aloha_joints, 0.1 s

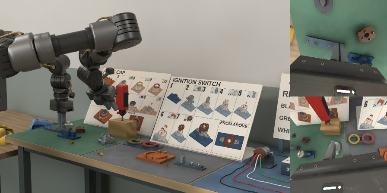R joints 109 41 -121 127 -47 -42 -28, 574 -227 158, 71 15 -69, 21 -98 0, 21. L joints 94 7 -115 73 -67 11 -21, 587 105 27, -1 0 -100, 3 -100 0, 2. Torso joints 758. Base. Camera -707 -1482 491, 75 64 -16, 65 -76 1
[1.635, 0.122, -2.012, 1.273, -1.173, 0.191, -0.366, 0.02, 1.901, 0.723, -2.114, 2.217, -0.828, -0.734, -0.489, 0.19, 0.758, 0.000, 0.000, 0.000]

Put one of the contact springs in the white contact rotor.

[1.666, 0.126, -1.993, 1.300, -1.198, 0.205, -0.349, 0.00, 1.901, 0.723, -2.114, 2.217, -0.828, -0.735, -0.489, 0.19, 0.758, 0.000, 0.000, 0.000]
